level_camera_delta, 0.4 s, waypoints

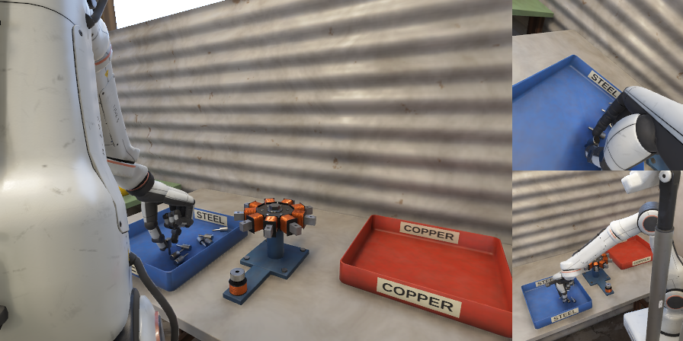R -249 365 706, 0 100 0, 49 0 87, 6, tips 22 47 176, 22 87 178, 9 61 95, -14 58 84, -31 57 76. Base. Camera 414, -1 24 97, 100 3 0

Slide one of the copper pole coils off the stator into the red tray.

R505448500500500500501t500500500m499500506r500500506l501498508 B500500500
